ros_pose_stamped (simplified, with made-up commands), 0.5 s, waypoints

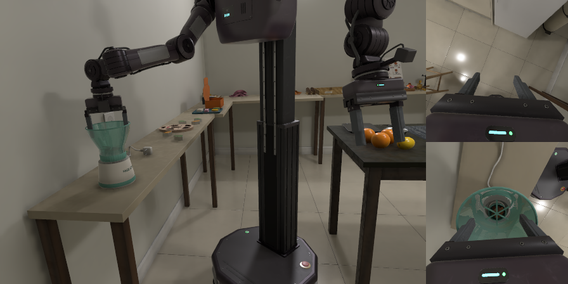R 602 -158 185, -1 -1 -100, -91 41 1, 101. L 292 577 216, 19 29 -94, 85 -53 1, 76. Base. Camera 909 792 383, -60 -75 -26, -77 64 -6
right_pose: {position: {x: 0.6020, y: -0.1578, z: 0.1853}, orientation: {x: 0.544, y: -0.839, z: 0.001, w: 0.008}}
right_gripper: {position: 0.1008}
left_pose: {position: {x: 0.2923, y: 0.5767, z: 0.2163}, orientation: {x: -0.861, y: -0.477, z: -0.155, w: 0.081}}
left_gripper: {position: 0.0760}
base: {forward: 0.0000, left: 0.0000, turn_left: 0.000}

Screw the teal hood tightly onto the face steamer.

right_pose: {position: {x: 0.5995, y: -0.1538, z: 0.1752}, orientation: {x: 0.102, y: -0.995, z: -0.003, w: 0.003}}
right_gripper: {position: 0.1050}
left_pose: {position: {x: 0.2928, y: 0.5772, z: 0.2165}, orientation: {x: -0.861, y: -0.477, z: -0.154, w: 0.081}}
base: {forward: 0.0001, left: 0.0001, turn_left: 0.001}
